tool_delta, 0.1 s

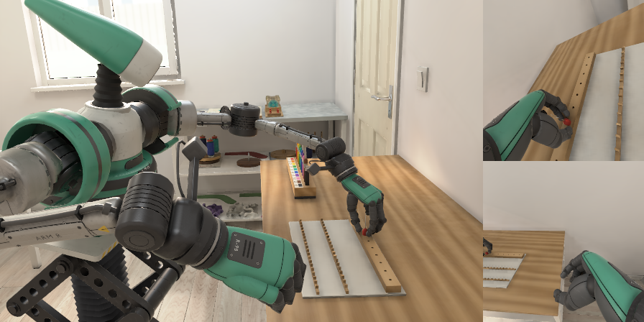R 28 312 500, 16 80 58, 96 1 -27, 13, tips 15 27 124, 15 67 126, 6 44 74, -10 41 66, -21 39 60. L 288 484 995, 4 100 -3, -69 5 72, 18, tips 15 -30 124, 24 -64 126, 6 -63 125, -10 -40 66, -21 -39 60. Base. Camera 522, -1 28 96, 100 5 0

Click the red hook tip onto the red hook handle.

R500500500500500500501t500500500i499500500m500500500r500500500l500500500 L500500500500500500492t500495500i500506500m500504500r500500499l500500500 B500500500
